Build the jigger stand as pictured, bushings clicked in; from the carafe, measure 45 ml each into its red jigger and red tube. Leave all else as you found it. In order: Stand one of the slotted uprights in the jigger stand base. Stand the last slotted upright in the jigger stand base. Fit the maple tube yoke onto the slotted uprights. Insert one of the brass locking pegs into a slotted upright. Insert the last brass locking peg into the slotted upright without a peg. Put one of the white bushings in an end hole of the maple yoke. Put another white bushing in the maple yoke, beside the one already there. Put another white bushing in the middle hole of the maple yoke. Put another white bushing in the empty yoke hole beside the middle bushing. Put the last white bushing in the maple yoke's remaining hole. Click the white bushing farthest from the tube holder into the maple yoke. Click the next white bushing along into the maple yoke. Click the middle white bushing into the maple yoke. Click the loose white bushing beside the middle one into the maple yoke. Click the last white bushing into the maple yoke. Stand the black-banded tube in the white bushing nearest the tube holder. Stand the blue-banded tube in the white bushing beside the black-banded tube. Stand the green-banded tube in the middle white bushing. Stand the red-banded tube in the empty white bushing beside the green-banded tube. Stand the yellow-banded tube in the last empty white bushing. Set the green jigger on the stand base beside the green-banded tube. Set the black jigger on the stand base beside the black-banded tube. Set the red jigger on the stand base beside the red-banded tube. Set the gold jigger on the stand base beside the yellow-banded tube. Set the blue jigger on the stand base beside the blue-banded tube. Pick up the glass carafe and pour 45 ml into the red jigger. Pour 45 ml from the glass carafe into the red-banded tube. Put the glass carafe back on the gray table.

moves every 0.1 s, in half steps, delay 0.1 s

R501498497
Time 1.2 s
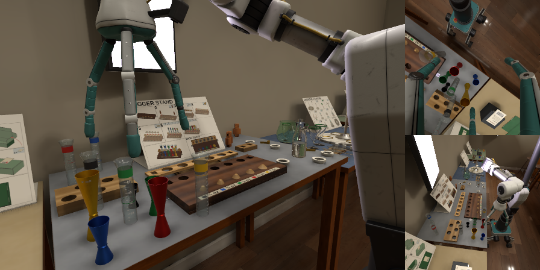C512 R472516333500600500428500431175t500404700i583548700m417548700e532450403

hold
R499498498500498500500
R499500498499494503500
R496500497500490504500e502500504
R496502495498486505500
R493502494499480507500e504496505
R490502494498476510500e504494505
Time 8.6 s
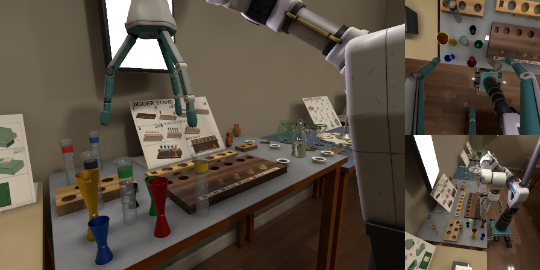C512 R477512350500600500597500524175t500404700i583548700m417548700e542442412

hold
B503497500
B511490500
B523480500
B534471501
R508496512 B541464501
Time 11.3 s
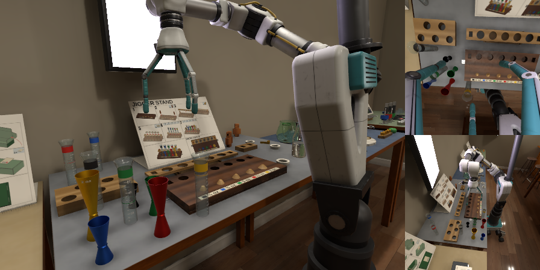C512 R482513404500600500599500514143t500423700i567539700m433539700e552443465

R562504641502524499500t500511500i491494500m509494500e601512587
R562504641501526497500t500511500i491494500m510494500e601516578
R561506639501526497500t500511500i490495500m510495500e600522572
R559506640501524497500t500511500i490495500m510494500e601524565
R561506639502524499500t500511500i490494500m510494500
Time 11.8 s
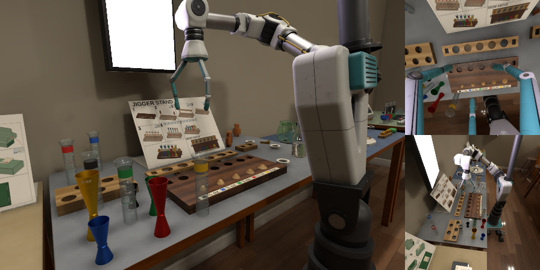C512 R495514436500600499600500495106t500441700i552530700m448530700e575446483

R561504639502524499500t500512500i490494500m510494500
R559504640502524499500t500512500i490494500m510494500
R559504640502524499500t500512500i490494500m510494500
R559506640502524499500t500512500i490494500m510494500e587532530
R559504640502526499500t500512500i489494500m511494500e584528523
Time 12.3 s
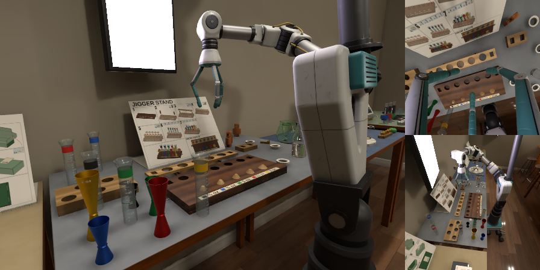C512 R509516468499600499597500477069t500461700i536521700m464520700e596453492

R559504640502526499500t500506500i495497500m505498500e575526518
R559504640502526499500t500504500i495497500m505497500e567528515
R561504639502524499500t500505499i495497499m505497499e557528513
R560506637502524499500t500513497i484491496m516491496e553528510
R559508636502524499500t500499500i499499500m501500500
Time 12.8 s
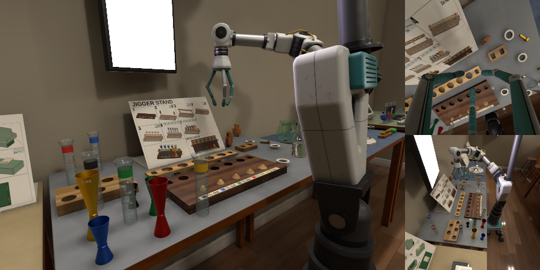C512 R522517499500600499591500458044t500473699i525514699m475514699e611459496

R552526619502522499500t500495501m496502501
R543546601502518499500
R530580568502512499500
R520604542502508499500i501501500
R509616518e511548515
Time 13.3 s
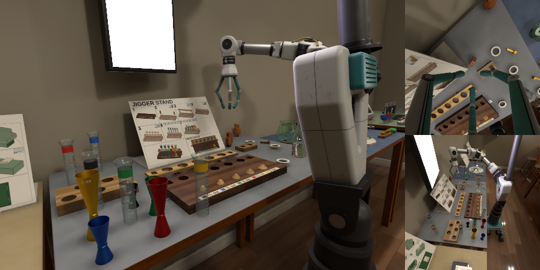C512 R532527523500600499584500446046t500471700i525514700m475514699e617467498

R503612505e510540511
R499588498
R500560496
R500530496
hold
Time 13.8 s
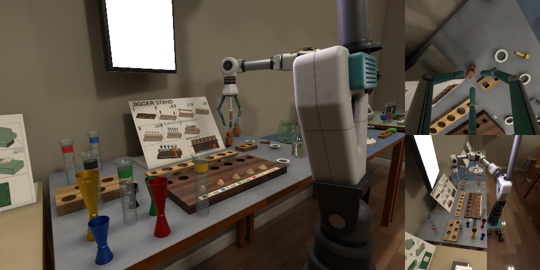C512 R533548524500600500584499445046t500471700i526515700m475515699e618473500

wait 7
R501496497
hold
hold
R498502496
R497512495500502500500
R498526492500504500500
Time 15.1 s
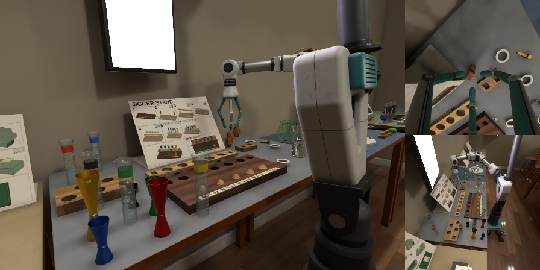C512 R533549524500600500584500445046t500471700i526515700m475515699e619474500

R498542492
R498554492
R499558494500502500500
R498552496
R501540497
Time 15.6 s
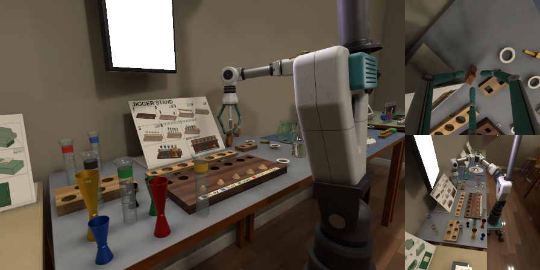C512 R532560523500600499582499443046t500471700i526515700m475515699e618478501

R501526497
R500514496
hold
hold
hold
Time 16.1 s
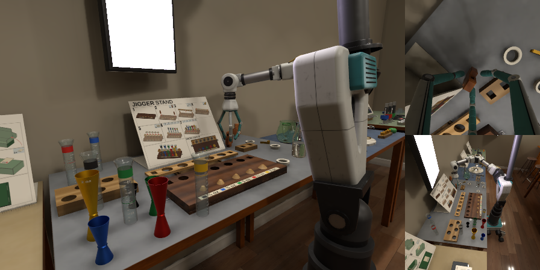C512 R532565523500600500582500443046t500471700i526515700m475515699e618480501

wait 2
Rt500506500i495497500m505497500
Rt500511500i490494500m510495500
Rt500512500i489494500m510494500
Rt500503499i497498499m503498499
Rt500507498i492495497m508495497
